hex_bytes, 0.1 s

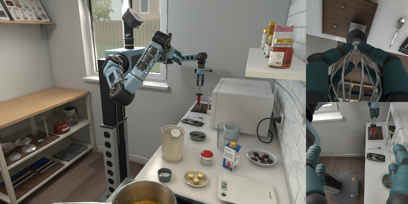R 91 149 1164, 24 48 84, 94 12 -33, 112, tips 19 -66 131, 19 66 131, -19 66 131, -19 -66 131. L 381 419 1640, 0 100 0, -20 0 -98, 6, tips 20 8 130, 19 -14 130, -19 -12 130, -19 8 130. Base. Camera 650, 0 33 94, 100 1 0

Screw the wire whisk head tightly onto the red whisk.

8008008008008008000008008008008008008008008008008008008008008008008027FCA88FFF800800800800800800800800800800800800800800800
